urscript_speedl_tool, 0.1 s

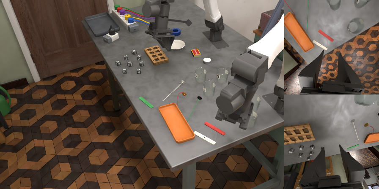R 51 693 1153, -18 96 -21, 44 -11 -89, 45. L 242 699 709, -12 97 19, 89 19 -40, 45. Camera 828, -6 64 77, 100 9 0

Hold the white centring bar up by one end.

speedl(in_tool([-0.022, 0.125, 0.008, -0.12, -0.22, -0.08]), a=5) # right
rq_move(102) # right
speedl(in_tool([-0.022, -0.027, 0.027, 0.12, 0.11, -0.62]), a=5) # left
rq_move(102) # left
